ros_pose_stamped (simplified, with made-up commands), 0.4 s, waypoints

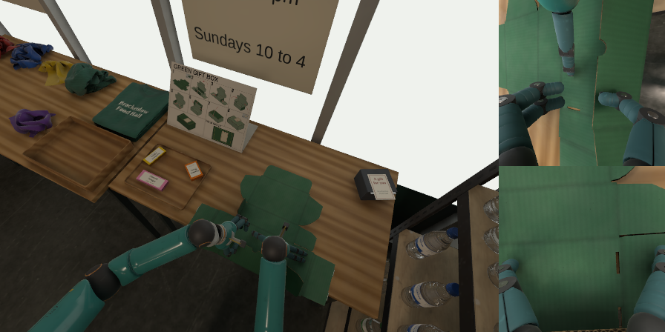R 616 -64 3, 36 -1 -93, 0 -100 1, 126, tips 0 -97 131, 12 102 130, -12 103 128. L 568 62 51, 40 -30 -87, -91 -3 -41, 45, tips 0 31 128, 12 -31 130, -12 -31 130. Base. Camera 332 -70 904, 51 23 -83, 44 -90 2
right_pose: {position: {x: 0.6162, y: -0.0641, z: 0.0025}, orientation: {x: 0.983, y: 0.000, z: 0.186, w: 0.003}}
right_gripper: {position: 0.1261}
right_thumb: {thumb_x: 0.0000, thumb_y: -0.0969, thumb_z: 0.1307}
right_index: {index_x: 0.0115, index_y: 0.1016, index_z: 0.1298}
right_middle: {middle_x: -0.0115, middle_y: 0.1031, middle_z: 0.1279}
left_pose: {position: {x: 0.5680, y: 0.0625, z: 0.0512}, orientation: {x: -0.669, y: 0.697, z: -0.255, w: 0.045}}
left_gripper: {position: 0.0447}
left_thumb: {thumb_x: 0.0000, thumb_y: 0.0309, thumb_z: 0.1279}
left_index: {index_x: 0.0115, index_y: -0.0310, index_z: 0.1304}
left_middle: {middle_x: -0.0115, middle_y: -0.0308, middle_z: 0.1304}
base: {forward: 0.0000, left: 0.0000, turn_left: 0.000}

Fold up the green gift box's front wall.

right_pose: {position: {x: 0.6125, y: -0.0671, z: -0.0164}, orientation: {x: 0.984, y: 0.013, z: 0.173, w: 0.040}}
right_thumb: {thumb_x: 0.0000, thumb_y: -0.0810, thumb_z: 0.1409}
right_index: {index_x: 0.0115, index_y: 0.1013, index_z: 0.1303}
right_middle: {middle_x: -0.0115, middle_y: 0.1038, middle_z: 0.1281}
left_pose: {position: {x: 0.5774, y: 0.0650, z: 0.0395}, orientation: {x: -0.669, y: 0.695, z: -0.258, w: 0.052}}
left_gripper: {position: 0.0460}
left_thumb: {thumb_x: 0.0000, thumb_y: 0.0322, thumb_z: 0.1360}
left_index: {index_x: 0.0115, index_y: -0.0311, index_z: 0.1303}
left_middle: {middle_x: -0.0115, middle_y: -0.0307, middle_z: 0.1303}
base: {forward: 0.0001, left: 0.0000, turn_left: 0.000}
